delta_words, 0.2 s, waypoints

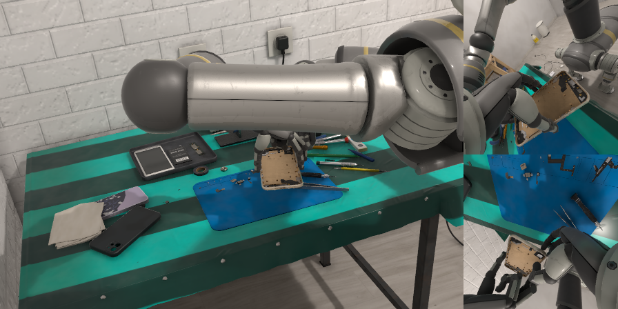R 69 512 921, -26 0 -97, 0 100 0, 16, tips 14 19 91, 14 59 91, 6 36 59, -8 34 52, -19 33 47. L 44 507 854, 1 100 -1, -100 1 -4, 72, tips 12 4 104, 19 -81 105, 5 -82 105, -8 -36 47, -18 -35 42. Camera 636, -5 48 87, 100 10 0

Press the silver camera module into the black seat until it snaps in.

R right 0 open 2t500499500i499502500m500500502r500500501l500500500 L right 0 close 15t502470500i499519500m501510500r500501501l500500500
